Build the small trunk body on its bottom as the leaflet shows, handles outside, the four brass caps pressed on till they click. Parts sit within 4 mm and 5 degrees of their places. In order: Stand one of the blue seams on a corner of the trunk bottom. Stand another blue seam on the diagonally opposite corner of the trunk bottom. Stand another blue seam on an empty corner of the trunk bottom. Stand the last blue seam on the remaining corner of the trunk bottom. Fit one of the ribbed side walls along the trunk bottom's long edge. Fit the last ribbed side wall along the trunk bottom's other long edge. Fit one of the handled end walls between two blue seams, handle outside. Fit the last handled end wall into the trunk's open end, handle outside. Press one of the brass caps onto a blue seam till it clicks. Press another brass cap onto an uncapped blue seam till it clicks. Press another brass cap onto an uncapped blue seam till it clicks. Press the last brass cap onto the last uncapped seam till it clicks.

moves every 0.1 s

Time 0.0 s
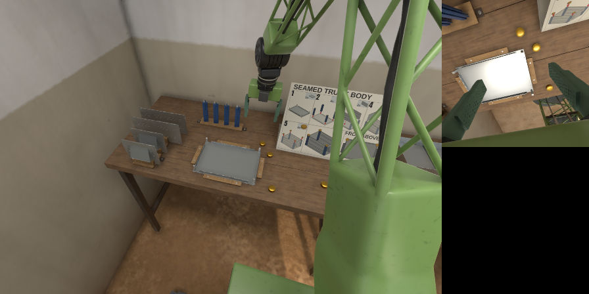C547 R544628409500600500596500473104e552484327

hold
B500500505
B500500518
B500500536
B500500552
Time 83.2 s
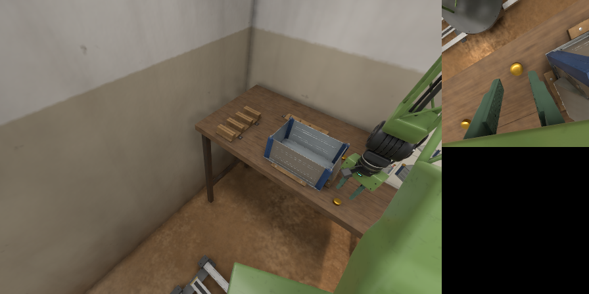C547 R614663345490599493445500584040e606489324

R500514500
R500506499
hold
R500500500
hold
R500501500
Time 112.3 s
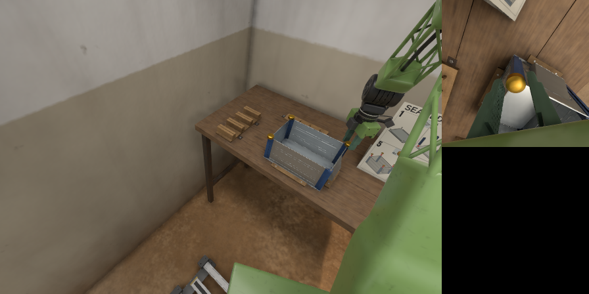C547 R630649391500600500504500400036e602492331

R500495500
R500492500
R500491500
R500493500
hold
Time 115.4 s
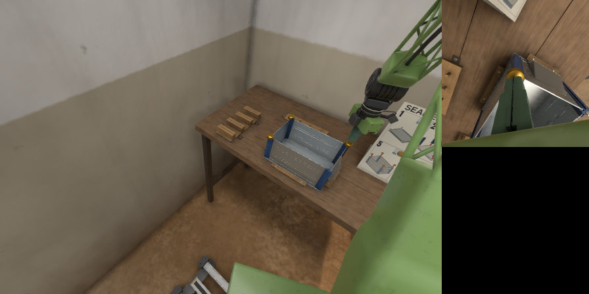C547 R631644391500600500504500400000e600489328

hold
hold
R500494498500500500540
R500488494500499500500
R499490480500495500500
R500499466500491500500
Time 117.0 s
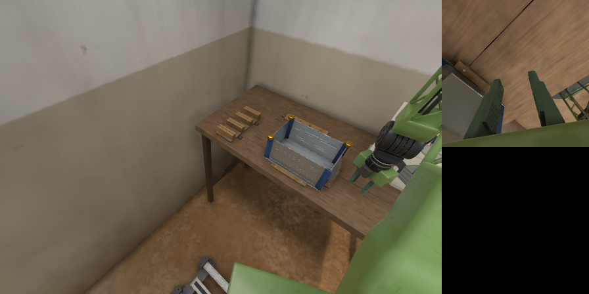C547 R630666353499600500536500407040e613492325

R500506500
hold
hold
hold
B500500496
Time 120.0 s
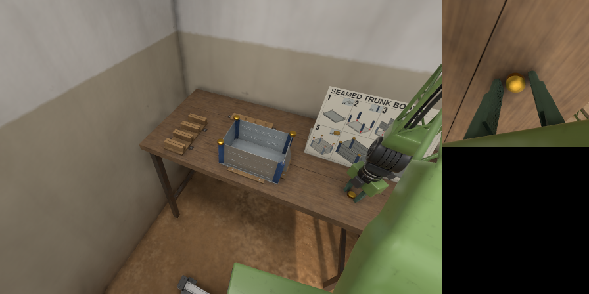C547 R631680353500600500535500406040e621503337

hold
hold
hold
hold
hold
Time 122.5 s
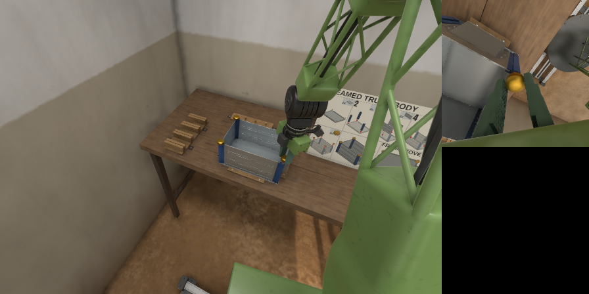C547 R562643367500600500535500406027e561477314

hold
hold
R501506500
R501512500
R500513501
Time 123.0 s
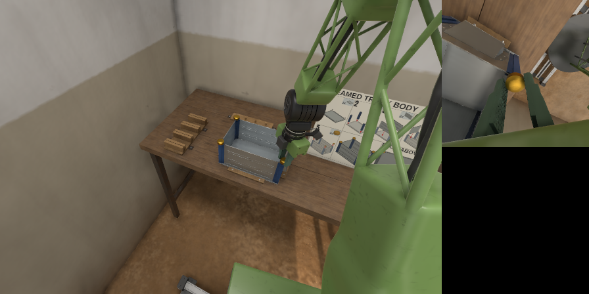C547 R562647367500600500535500406027e562479317

R500510500
R500506500
hold
hold
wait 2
R500501500500500500510
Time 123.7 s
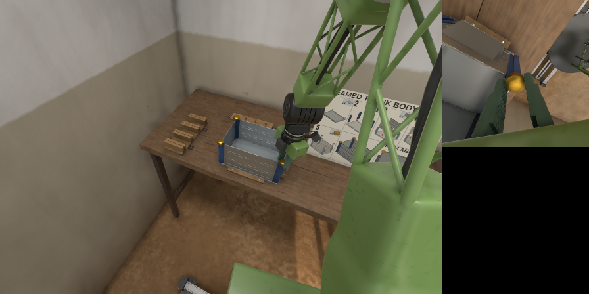C547 R561649367500600500535500406027e562480320

R500501500500500500509
hold
hold
R500497500
R500494500
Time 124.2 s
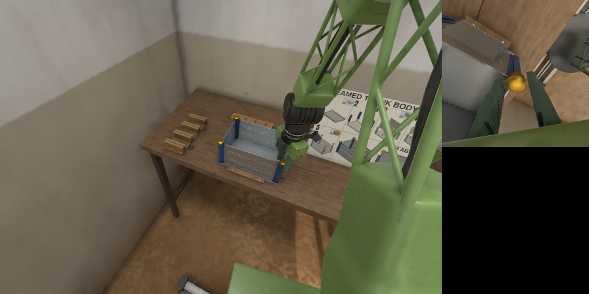C547 R561649367500600500535500406036e562480320

R500492500
R500492501
R500494501
hold
hold
hold
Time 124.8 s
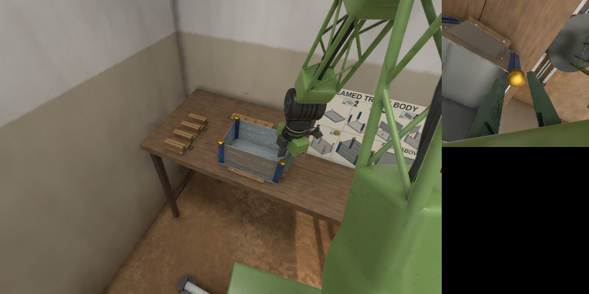C547 R561646367500600500535500406036e561478316

R500500500500500500464
hold
hold
hold
hold
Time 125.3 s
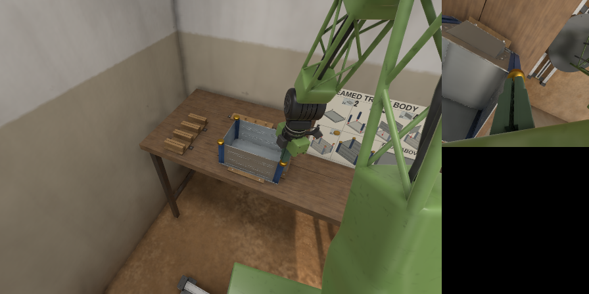C547 R561646367500600500535500406002e561478316

hold
R500502500
R500506499
R501511500
R501514500
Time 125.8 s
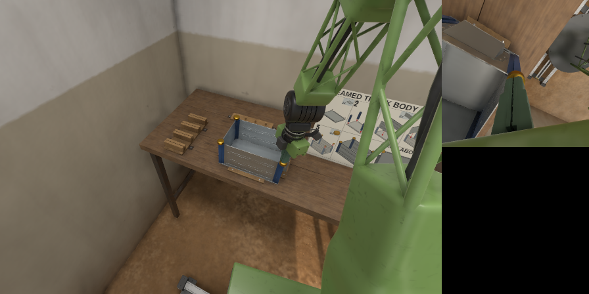C547 R562648367500600500535500406000e562480319

R500514500
R500518500
R500519500
hold
R500517501
R500513501
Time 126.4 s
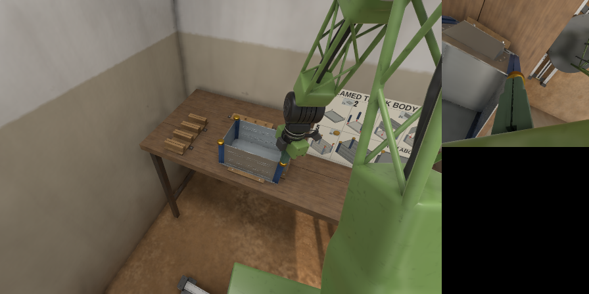C547 R562648367500600500535500406000e562480319

R500507500
R500499500
R500493500
R500490500
R500492500
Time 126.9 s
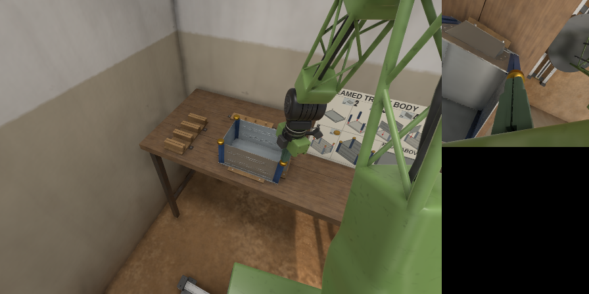C547 R562645367500600500535500406000e562478316

hold
hold
hold
R500494500500500500540
R500487500500500500540
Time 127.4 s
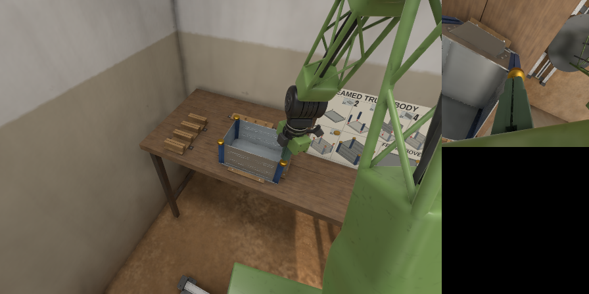C547 R562643367500600500535500406004e562478314

R500475499500500500540
R500467500500500500540
R500465500500500500537
R500470500
R500480500
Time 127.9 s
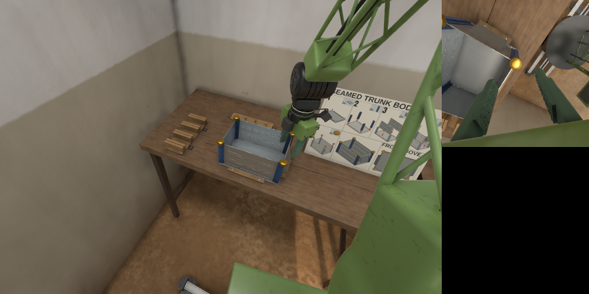C547 R562627367500600500535500406060e562472298

R500487500
hold
R500499500
hold
hold
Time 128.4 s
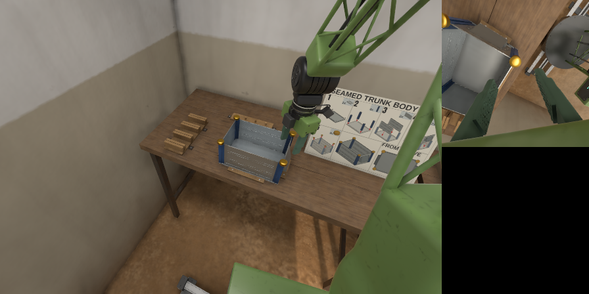C547 R562625367500600500535500406060e561471295

hold
hold
hold
hold
hold
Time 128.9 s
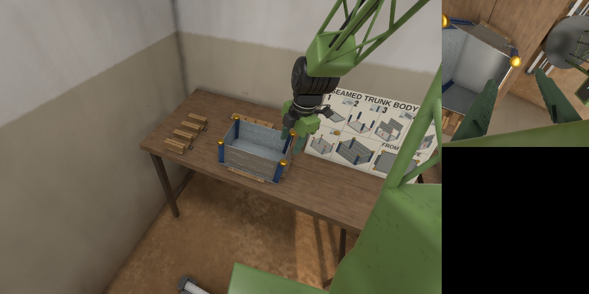C547 R562625367500600500535500406060e561471295

done
